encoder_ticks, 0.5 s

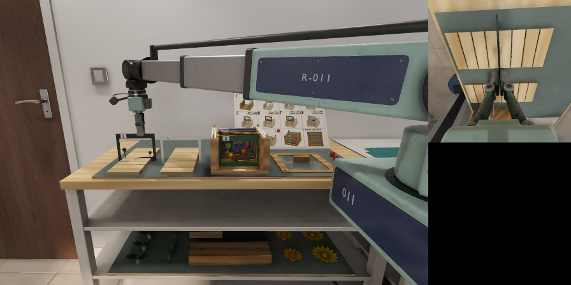R joints 45 93 193 193 0 -94 -44, 642 -600 925, 0 0 -100, -3 -100 0, 1. Torso joints 612. Base. Camera 371 268 1108, -1 -97 -25, -100 1 -1
2565,3111,193,193,2049,982,1552,1,612,0,0,2048

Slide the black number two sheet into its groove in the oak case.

2565,3146,194,194,2049,947,1552,0,612,0,0,2048
